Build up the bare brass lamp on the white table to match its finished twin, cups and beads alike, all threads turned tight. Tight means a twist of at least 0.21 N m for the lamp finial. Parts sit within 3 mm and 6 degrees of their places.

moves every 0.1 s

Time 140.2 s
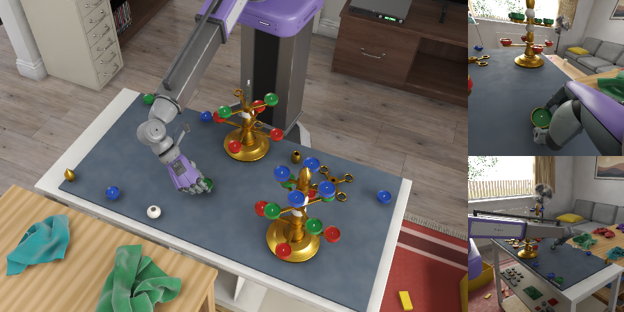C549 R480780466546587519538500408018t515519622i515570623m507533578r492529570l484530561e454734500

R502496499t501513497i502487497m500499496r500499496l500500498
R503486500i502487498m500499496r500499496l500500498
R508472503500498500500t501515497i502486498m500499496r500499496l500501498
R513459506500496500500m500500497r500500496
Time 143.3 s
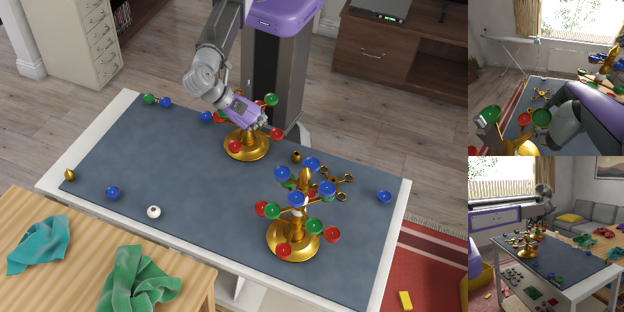C549 R519736492533585541579499439018t515518622i515570623m507533570r492529564l483531556e486697507

R500511499t501515497i501486498
R500507498t501516496i502484497m500500501
R500504498t501511498i502488498m500500499l501500501
Rt501508499i501492499
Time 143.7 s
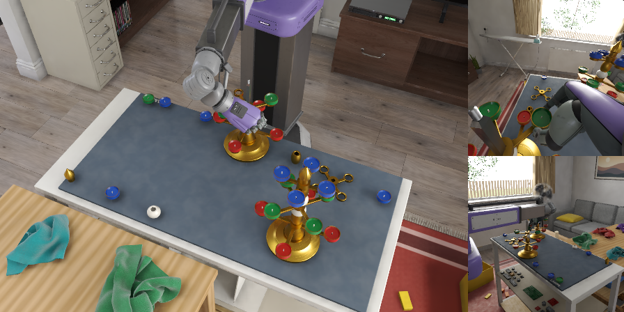C549 R519739492533585541579499439018t515518622i515570623m507533571r492529564l483531557e486699507

Rt501507499i501493499m500500501l501500502
Rt500509499i500491499r500501499
Rt500505499i500495499m500500501l500500501
R500502499500501500500t499500500i500499500m500500499r500500499l500500499
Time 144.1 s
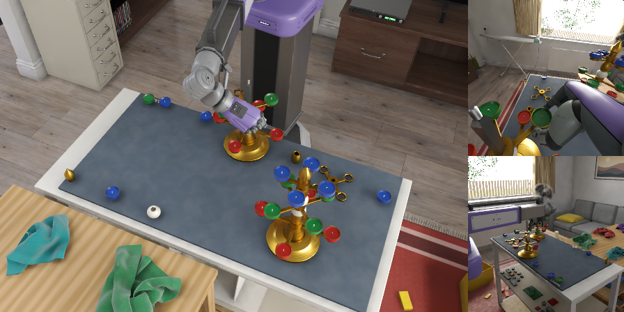C549 R519739492533585541579499439018t515518622i515570623m507533572r492529565l483531557e486699507

Rt500499500i501500500r500499499l500500499
R500502499500501500500i501501500
Rt500499500i500501500
Ri500501500
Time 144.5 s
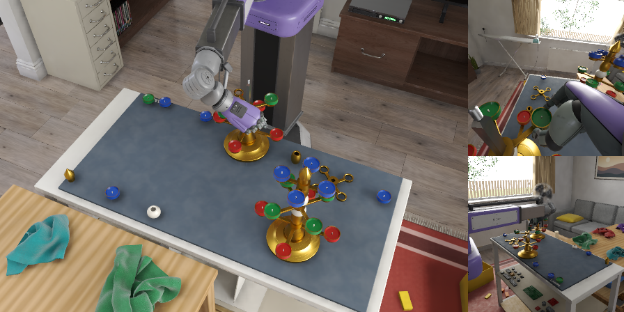C549 R519739492533585541579499438021t515516622i515572623m507533571r492528564l483531556e486699508

R496500496500503500500t500495500i500505500m500500501r500500501l500500501
R486496491500508500500t500493500i500511500m500500506r499500503l500500506
R472491486500514500500t500492500i500512500m500501505r499502509l500501510
R457487483500520501500t500495500m499503511l500500506
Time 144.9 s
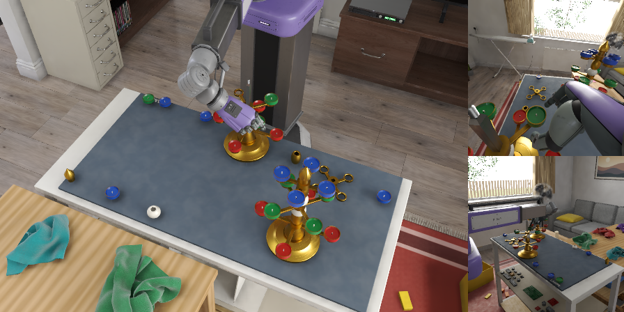C549 R514737489537585537573499432032t515510622i515582623m507533575r492529569l482531561e482697509

R444486487500523501500t500499500r500501504l500500506
R435489497500523501500t500501500m499502508r500501503l500500505
R433495512500519501500t500502500r500501503
R435503526500515501500m500501503r500501503
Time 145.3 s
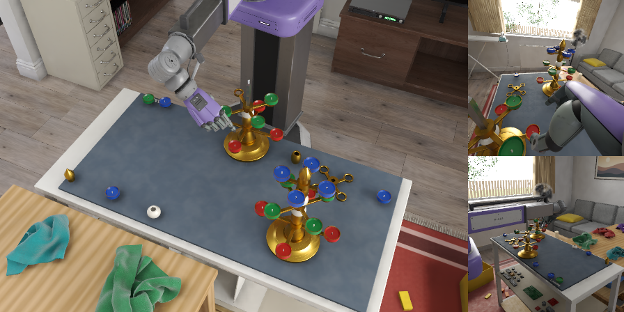C549 R492732487545586526551499414036t515509622i516585623m506535585r492531576l482531568e464693517

R440511538500513501500r500500502l500501502
R446517544500512501500
R449521548500513501500l500501502
R452524549501514501500
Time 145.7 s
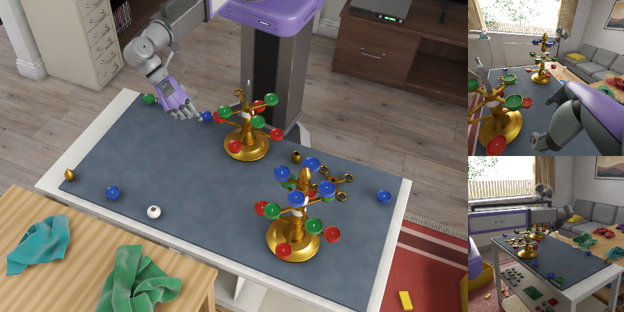C549 R471736502548586517536499407036t515510622i516585623m506536586r492531578l482532570e449696536

R454527551501516501500
R455529552501517501500
R457530553501517501500
R459531553501516501500
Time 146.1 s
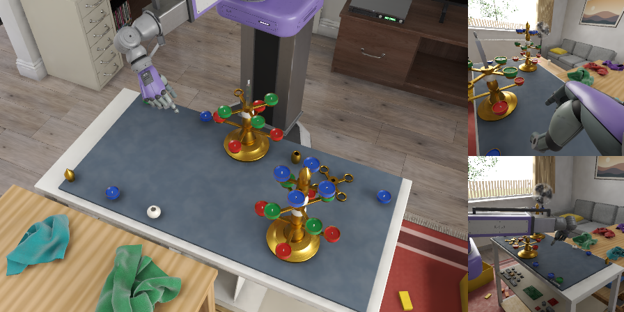C549 R453746521551586507515499401035t515510622i516585623m506536587r492531578l482532570e439703560

R461532552501515501500
R462533552501514501500
R462534553501512501500
R464535554501510501500
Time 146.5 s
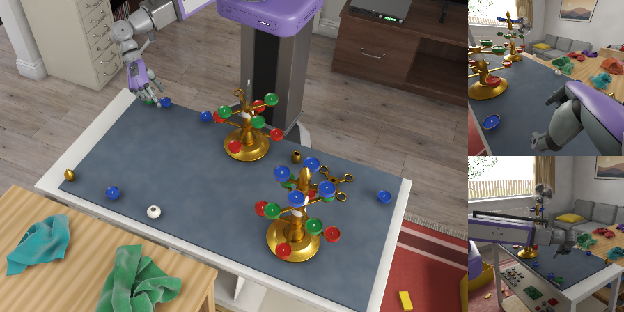C549 R438757540551586497496499400035t515510622i516585623m506536587r492531578l482532570e432712581

R467535551501508501500
R471533547501506501500
R477528538
R484522528501501501500
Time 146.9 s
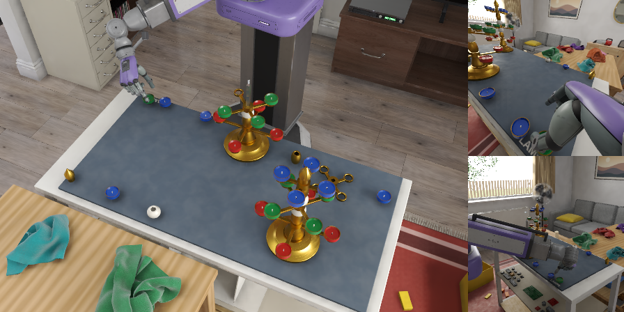C549 R427769558550586493487499401035t515510622i516585623m506536587r492531578l482532570e425721598

R490515517
R496509507
R498504502
hold
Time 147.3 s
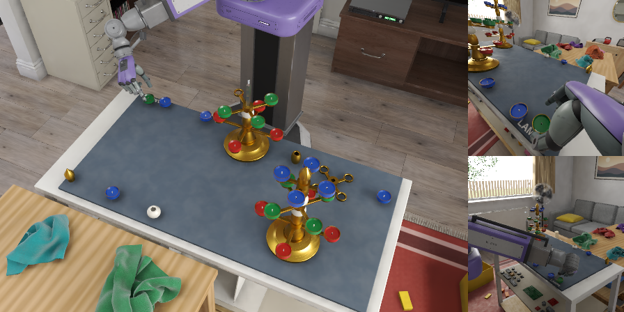C549 R424773563550586493487500401035t515510622i516585623m506536587r492531578l482532570e423724602

hold
hold
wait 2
R501509498t500503500i499496500
R501517498t500506500i499493500
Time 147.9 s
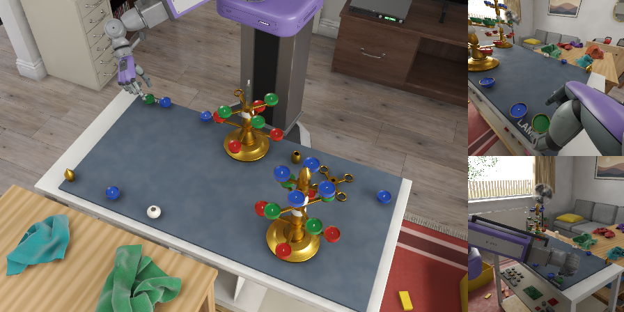C549 R424773563550587493487500401034t515511622i515584623m506536587r492531578l482532570e423724602

R501522499t500509500i500490500
R500521499t500509500i500490500
R500514499i500495500
Rt500505500i500496500
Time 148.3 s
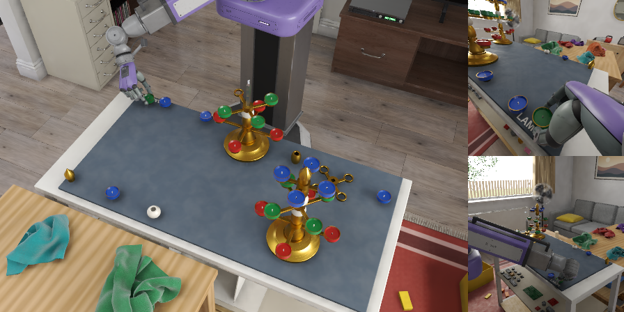C549 R424779563550586493487500401021t515519622i515574623m506536587r492531578l482532570e422730602

Rt500496499i500496500
Rt500501498i501490499m500499498r500500497l501500498
Rt501508497i502485497m500498496r500499496l502499496
Rt501512497i502486497m500498496r500499496
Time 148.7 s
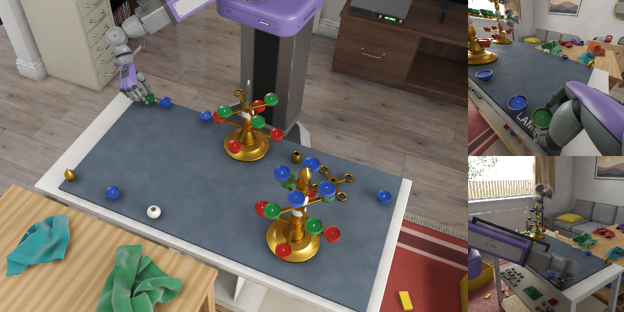C549 R424780563550587493487500401020t515517621i516569623m506535585r492531576l482532568e423730601

Rt501516497i501486498m500498496r500499496l502499496
Ri501487498m500498496r500499496l501499496
Rm500499496r500499496l501499496
Ri502486497m500499496r500499496l501499496
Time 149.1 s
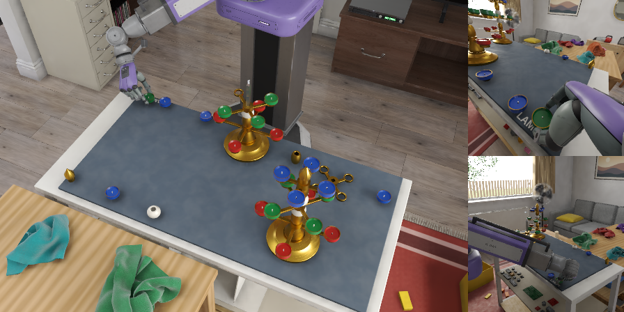C549 R424780563550587493487500401018t515518622i515569623m506533579r492529571l483530562e423730601

Rm500499496r500499496l501500497
R502496497500499500500m500499496r500499496
R506486493500496500500m500499496r500499496l500501498
R514473485500492500500t502515497m500499496r500500496
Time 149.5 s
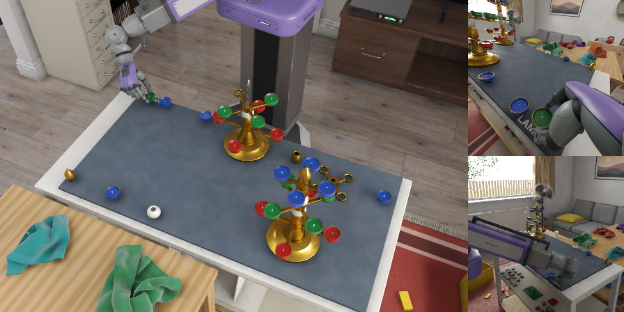C549 R425777562550587495490500401017t515518622i515569623m507532574r492528567l483530559e423729601

R524463475500489500500
R533459466500487500500m500500497r499500497l500501499
R539459459500486500500
R543462456500485499500
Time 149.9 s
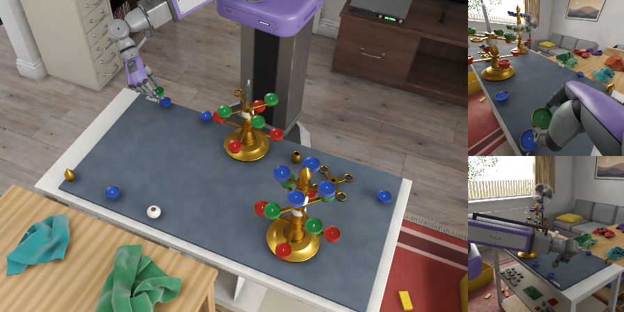C549 R438761550549587503507500400017t515518622i515569623m507532571r492528565l483531557e429716589

R546464454500485499500m500501498r500501498
R548466455500486499500
R551466456500486499500
R553467461500485499500
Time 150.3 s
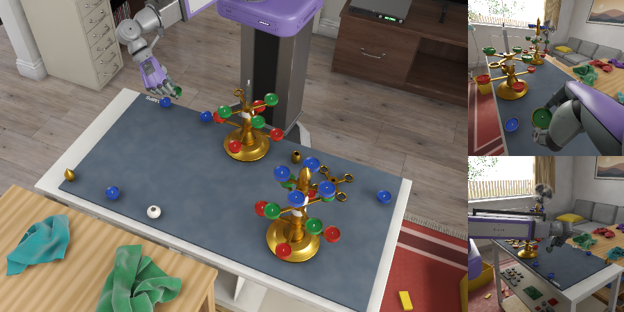C549 R456748535548587513525501403018t516518622i515569623m507533570r492529564l483531557e440705571

R557467466500484499500
R561468474499483499500
R564468483499483499500
R565472492500482499500
